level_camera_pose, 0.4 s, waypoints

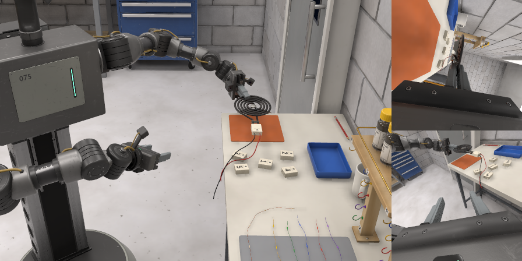R -115 804 1182, 48 39 79, 85 3 -53, 60. L 197 842 1612, 33 10 -94, 4 -99 -10, 5. Camera 952, 0 52 85, 100 0 0
R471701545548539579585503447060 L549711653533510406504401490005

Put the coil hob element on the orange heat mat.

R471701545549538578584503446060 L553722656537515408506401486000
